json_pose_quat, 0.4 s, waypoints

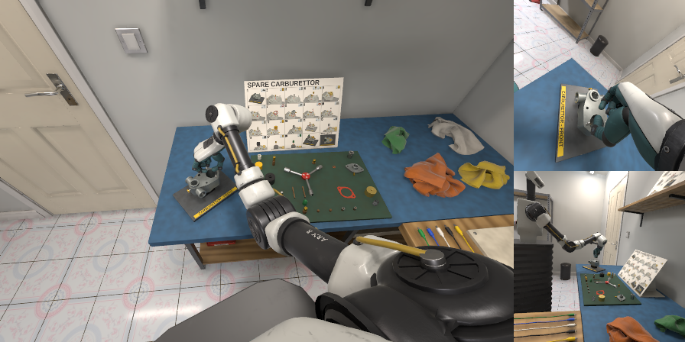R 569 -99 128, 0 2 -100, 23 97 2, 5, tips 18 33 107, 18 61 108, 6 43 74, -10 40 66, -22 39 59. Base. Head -26 49. Camera 70 -36 694, 58 -28 -76, -43 -90 1
{"arm": {"position": [0.569, -0.099, 0.128], "rotation": [0.002, -0.113, -0.993, -0.012], "gripper": 0.005, "thumb": [0.018, 0.033, 0.107], "index": [0.018, 0.061, 0.108], "middle": [0.006, 0.043, 0.074], "ring": [-0.010, 0.040, 0.066], "little": [-0.022, 0.039, 0.059]}, "base": [0.000, 0.000, 0.000], "head": [-0.448, 0.851]}

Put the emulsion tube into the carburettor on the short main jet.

{"arm": {"position": [0.461, -0.200, 0.128], "rotation": [0.000, -0.198, -0.980, -0.004], "gripper": 0.004, "thumb": [0.018, 0.032, 0.107], "little": [-0.021, 0.039, 0.059]}, "base": [0.000, 0.000, 0.001], "head": [-0.446, 0.851]}
